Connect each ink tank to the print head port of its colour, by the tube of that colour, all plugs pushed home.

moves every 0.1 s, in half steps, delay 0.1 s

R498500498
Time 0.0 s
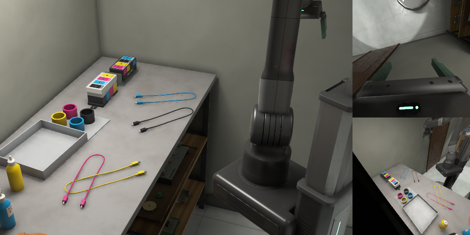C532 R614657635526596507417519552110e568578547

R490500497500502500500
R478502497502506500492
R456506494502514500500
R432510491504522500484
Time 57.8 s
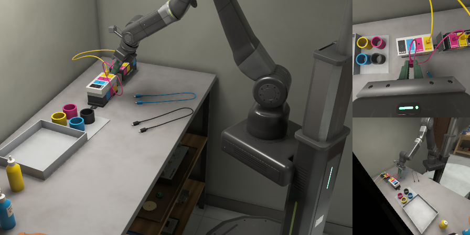C532 R434707669446581523539500592011e522596618

R480496537516500543500
R472498537514502537500
R462504534514502533500
R459510528511500529500
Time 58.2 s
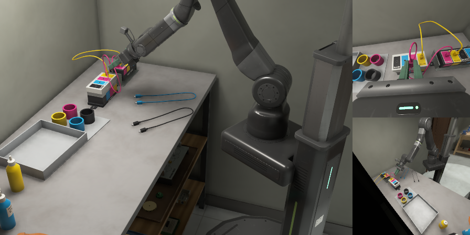C532 R429706677425558532539500592011e516601622

R463516518507500520500
R475518511505500512500
R488518503504500506500
R496516502
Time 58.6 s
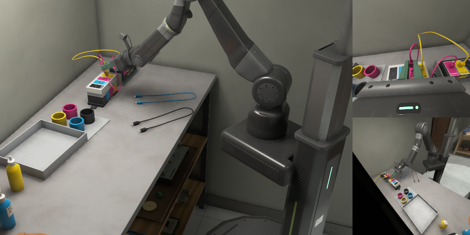C532 R421710681418546535539500592011e509608626

R500512500500500502500
R502508500
hold
hold
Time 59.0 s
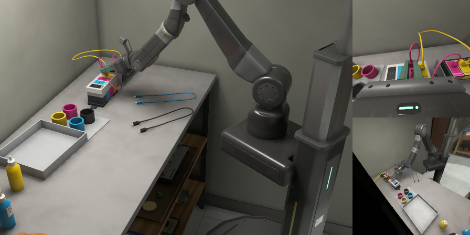C532 R421713681418545535539500592011e507610626

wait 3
R496498498
R492498496
R490502495
R492508496500502500500
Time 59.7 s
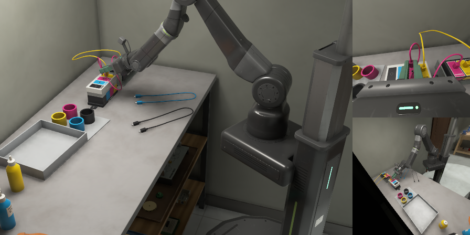C532 R419713681418545535539500592011e507610626

R498512498
R504514500
R510508501
R514502501
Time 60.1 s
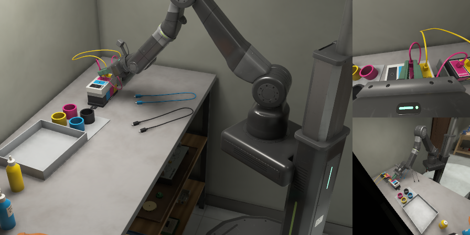C532 R419716681418545535540500592011e505612626

R516498501
R514498503
R508502502
R504508500
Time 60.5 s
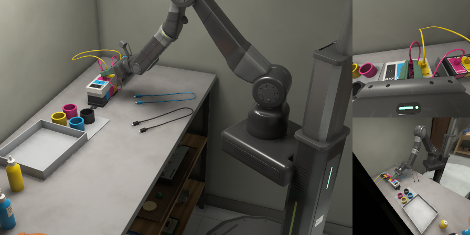C532 R421716681418545535540500592011e506612627

R502514498
R504520498
R504524498
R504532500
